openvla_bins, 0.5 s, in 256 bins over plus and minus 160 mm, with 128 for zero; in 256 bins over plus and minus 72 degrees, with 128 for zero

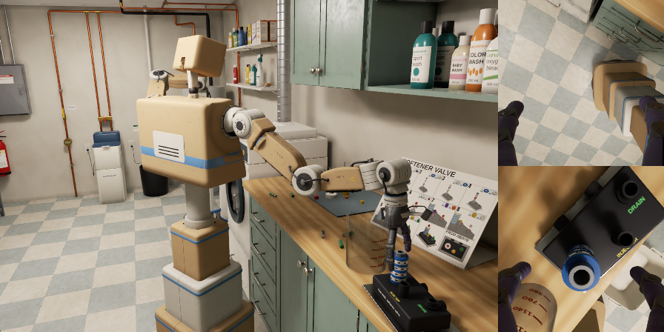R 413 246 1022, 13 98 16, -64 21 -74, 113, tips 0 -65 147, 0 65 147. L -241 -149 1996, 2 97 26, 74 16 -66, 126, tips 0 75 146, 0 -74 147. Base. Camera 642, -2 -97 -26

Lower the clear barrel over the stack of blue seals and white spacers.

113 88 130 112 133 109 168 128 136 128 128 113 128 128 128 128 128 128 128 255 128 128 128 128 128 128 128 128 128
